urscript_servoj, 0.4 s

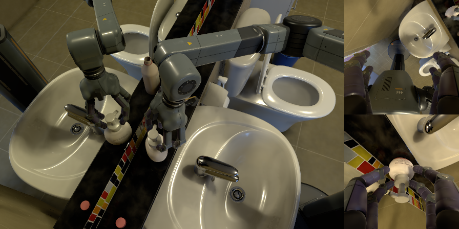R joints 2 66 10 98 -111 88 85, 589 -481 124, 28 4 -96, -16 99 0, 56, tips 22 -38 176, 22 37 176, -22 29 179, -22 -29 178. L joints 161 22 -102 105 156 -93 166, 367 -52 523, 0 0 -100, 0 -100 0, 151, tips 22 88 176, 22 -88 176, -22 -88 176, -22 88 176. Torso joints 812. Camera 647 -156 856, -14 -46 -88, -93 37 -4
servoj([0.0328, 1.1502, 0.1733, 1.7189, -1.9459, 1.5374, 1.4841]) # right
rq_move(161) # right
set_thumb([0.022, -0.038, 0.176]) # right
set_index([0.022, 0.037, 0.176]) # right
set_middle([-0.022, 0.029, 0.179]) # right
set_ring([-0.022, -0.029, 0.178]) # right
servoj([2.8027, 0.3921, -1.7855, 1.8295, 2.7281, -1.6196, 2.9038]) # left
rq_move(0) # left
set_thumb([0.022, 0.088, 0.176]) # left
set_index([0.022, -0.088, 0.176]) # left
set_middle([-0.022, -0.088, 0.176]) # left
set_ring([-0.022, 0.088, 0.176]) # left
set_torso([0.812])

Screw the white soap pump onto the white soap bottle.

servoj([0.0222, 1.1399, 0.1647, 1.7137, -1.9614, 1.5178, 1.4970]) # right
rq_move(162) # right
set_thumb([0.022, -0.037, 0.176]) # right
set_middle([-0.022, 0.020, 0.177]) # right
set_ring([-0.022, -0.019, 0.176]) # right
servoj([2.8002, 0.3890, -1.7865, 1.8259, 2.7267, -1.6198, 2.9024]) # left
